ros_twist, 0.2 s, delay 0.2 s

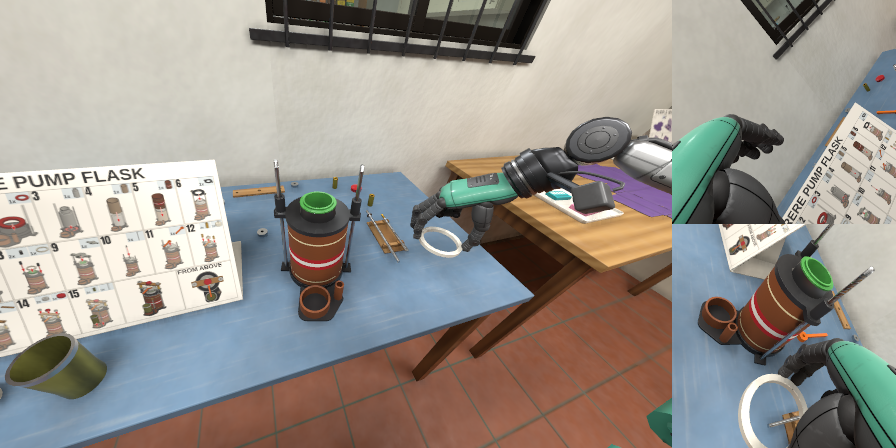R 409 -333 196, 1 -1 -100, 65 76 0, 72, tips 15 5 125, 24 91 125, 6 93 125, -10 42 58, -22 41 53. L 431 371 471, 30 -21 -93, -76 54 -36, 96, tips 15 12 123, 21 -106 124, 4 -106 125, -13 -107 122, -28 -104 102. Base. Head -19 27. Camera 191 -29 468, 71 -29 -64, -31 -95 8

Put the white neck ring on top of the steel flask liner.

right_twist: {linear: {x: 0.048, y: 0.072, z: 0.227}, angular: {x: -0.01, y: -0.01, z: -0.19}}
right_gripper: {position: 0.057}
right_thumb: {thumb_x: 0.000, thumb_y: 0.000, thumb_z: 0.000}
right_index: {index_x: 0.000, index_y: 0.000, index_z: 0.000}
right_middle: {middle_x: 0.000, middle_y: 0.000, middle_z: 0.000}
right_ring: {ring_x: 0.000, ring_y: 0.000, ring_z: 0.000}
right_little: {little_x: 0.000, little_y: 0.000, little_z: 0.000}
left_twist: {linear: {x: 0.000, y: 0.000, z: 0.000}, angular: {x: 0.00, y: 0.00, z: 0.00}}
left_gripper: {position: 0.096}
left_thumb: {thumb_x: 0.000, thumb_y: 0.000, thumb_z: 0.000}
left_index: {index_x: 0.000, index_y: 0.000, index_z: 0.000}
left_middle: {middle_x: 0.000, middle_y: 0.000, middle_z: 0.000}
left_ring: {ring_x: 0.000, ring_y: 0.000, ring_z: 0.000}
left_little: {little_x: 0.000, little_y: 0.000, little_z: 0.000}
cmd_vel: {linear: {x: 0.000, y: 0.000}, angular: {z: 0.00}}
head: {pan: 0.00, tilt: 0.00}
